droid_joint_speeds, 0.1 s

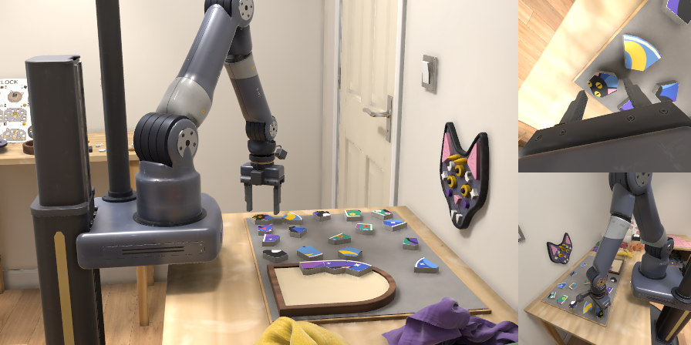R joints -49 46 106 -1 28 -10, 306 284 52, 1 0 -100, 87 -50 1, 69. Torso joints 537. Base. Camera 89 -1400 611, 12 96 -26, 99 -13 -1

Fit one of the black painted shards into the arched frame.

[0.00, 0.00, 0.00, 0.00, 0.00, 0.00, 0.38, 0.000, 0.000, 0.000, 0.00]
